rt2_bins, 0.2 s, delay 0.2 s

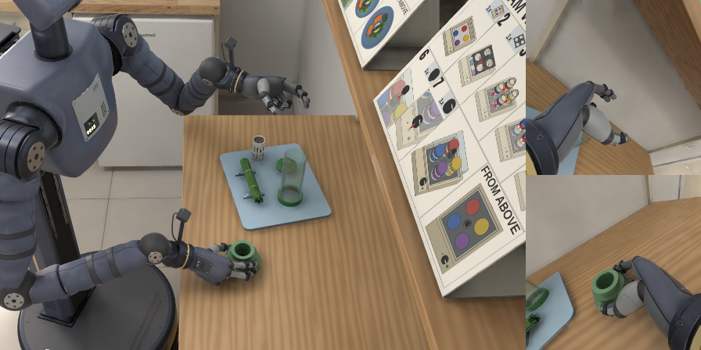R 515 -88 28, 39 75 -53, 89 -46 0, 68, tips 16 10 125, 23 93 127, 6 93 125, -10 43 56, -22 42 51. L 553 174 316, 74 -66 -10, -66 -75 8, 75, tips 15 -1 124, 24 -89 126, 6 -93 125, -10 -40 66, -22 -39 60. Base. Camera 730 -928 1175, -14 70 -70, 96 27 7

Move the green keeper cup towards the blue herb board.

0 128 128 128 128 128 128 0 128 114 128 128 137 125 128 136 128 128 128 131 128 128 130 115 150 103 140 136 122 99 128 122 128 128 130 128 128 130 128 129 128 127 128 128 127 128 128 128
